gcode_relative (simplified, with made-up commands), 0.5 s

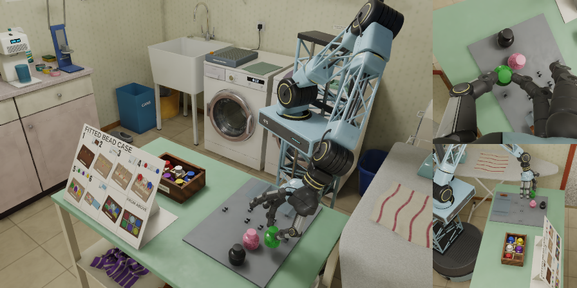R 547 478 930, 43 -20 -88, -14 -98 15, 24, tips 0 -25 176, 30 98 175, 0 22 178, -30 100 174. Camera 1099 1036 1670, -45 -74 -51, -86 51 1

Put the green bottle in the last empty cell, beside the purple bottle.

G91 G1 X30.6 Y-93.4 Z37.7 A-0.4 B-0.3 C-1.1 S9.3
M100 (index) 0.0 -3.4 1.9
M100 (ring) 0.0 -2.9 1.1
